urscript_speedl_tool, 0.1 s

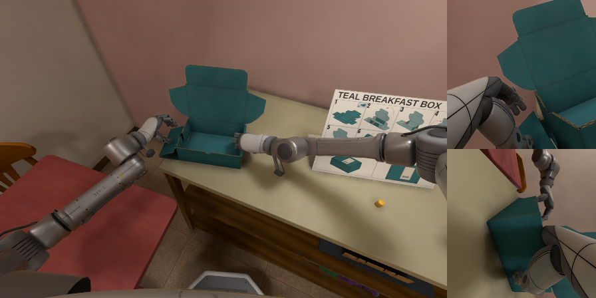R 81 633 520, -9 72 69, -98 -19 6, 4, tips 17 42 132, 25 61 134, 6 63 134, -12 65 131. L -211 607 559, 42 80 43, -14 52 -84, 45, tips 14 -20 135, 25 -82 135, 7 -82 135, -12 -82 132. Base. Head 4 52. Camera 664, 0 79 62, 100 0 0

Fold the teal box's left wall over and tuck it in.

speedl(in_tool([0.001, 0.006, 0.000, 0.00, 0.00, 0.00]), a=5) # right
rq_move(255) # right
set_thumb([0.000, 0.000, 0.000]) # right
set_index([0.000, 0.000, 0.000]) # right
set_middle([0.000, 0.000, 0.000]) # right
set_ring([0.000, 0.000, 0.000]) # right
speedl(in_tool([-0.226, 0.027, -0.008, -0.17, -0.27, -0.62]), a=5) # left
rq_move(139) # left
set_thumb([0.000, 0.000, 0.000]) # left
set_index([0.000, 0.000, 0.000]) # left
set_middle([0.000, 0.000, 0.000]) # left
set_ring([0.000, 0.000, 0.000]) # left
set_base([0.000, 0.000, 0.00])
set_head([0.00, 0.00])
